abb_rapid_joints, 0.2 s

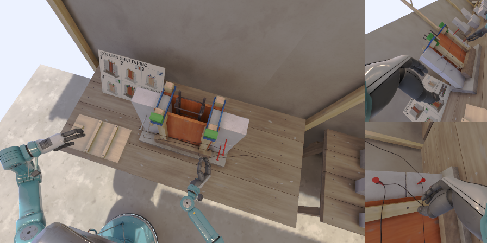R joints 86 72 -87 124 -18 -61 -126, 659 -333 203, 89 31 33, 46 -65 -61, 18, tips 15 30 124, 21 63 126, 4 63 125. L joints 76 45 0 122 78 -87 2, 556 236 363, 50 -28 -82, -57 61 -56, 66, tips 15 -6 125, 21 -87 126, 4 -87 126. Torso joints 95. Base. Camera 459 -261 1203, 35 8 -93, 29 -96 2
T_ROB_R: MoveAbsJ [86.3,71.6,-87.2,123.8,-17.8,-61.4,-125.6], vmax, fine, tool0;
T_ROB_R: g_MoveTo 17.8;
T_ROB_R: Set_thumb [15.3,30.3,124.4];
T_ROB_R: Set_index [20.9,62.9,125.6];
T_ROB_R: Set_middle [4.3,63.3,125.3];
T_ROB_L: MoveAbsJ [75.9,44.5,0.0,122.1,77.7,-86.9,2.2], vmax, fine, tool0;
T_ROB_L: g_MoveTo 65.9;
T_ROB_L: Set_thumb [15.4,-6.1,124.6];
T_ROB_L: Set_index [21.2,-87.1,125.8];
T_ROB_L: Set_middle [4.5,-86.9,125.6];
Set_torso [95.4];
Set_base [0.0,0.0,0.0];

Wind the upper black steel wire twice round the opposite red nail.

T_ROB_R: MoveAbsJ [86.7,69.1,-86.5,121.5,-18.0,-61.6,-125.8], vmax, fine, tool0;
T_ROB_R: g_MoveTo 9.6;
T_ROB_R: Set_thumb [15.3,34.3,124.3];
T_ROB_R: Set_index [20.9,56.9,125.6];
T_ROB_R: Set_middle [4.3,58.3,125.3];
T_ROB_L: g_MoveTo 66.2;
T_ROB_L: Set_thumb [15.0,-5.4,124.6];
T_ROB_L: Set_index [21.2,-87.4,125.7];
T_ROB_L: Set_middle [4.6,-87.0,125.6];
Set_base [0.0,-0.1,0.0];
